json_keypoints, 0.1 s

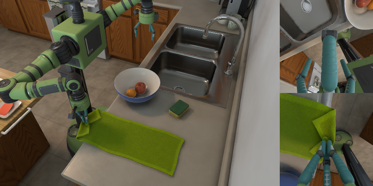R 298 -395 30, 11 -9 -99, -71 -70 -2, 5. L 401 134 238, 0 0 -100, 0 -100 0, 102. Camera 819 -899 873, -29 65 -70, 92 40 -1
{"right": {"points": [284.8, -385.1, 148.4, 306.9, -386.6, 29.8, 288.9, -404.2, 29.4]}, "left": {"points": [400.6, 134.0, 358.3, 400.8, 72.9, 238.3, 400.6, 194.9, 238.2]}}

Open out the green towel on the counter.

{"right": {"points": [284.6, -385.3, 148.5, 310.4, -383.2, 30.0, 285.1, -408.0, 29.3]}, "left": {"points": [400.9, 134.2, 358.1, 401.0, 73.1, 238.1, 400.8, 195.1, 238.1]}}
